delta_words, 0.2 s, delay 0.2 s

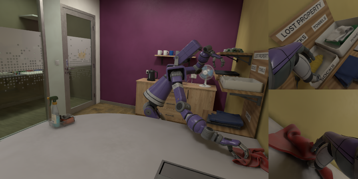R 678 591 873, 47 78 -41, 69 -61 -38, 27, tips 15 27 124, 21 69 125, 4 69 125, -13 67 122. L 871 104 1687, 13 98 -13, -70 18 69, 47, tips 15 -16 124, 21 -78 125, 4 -78 125, -12 -78 121. Base. Camera 617, 1 22 97, 100 -4 0

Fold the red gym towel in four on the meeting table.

R right 11 away 13 close 6t501503500i500496500m500498500r500495500 L right 0t500500500i500500500m500500500r500499500
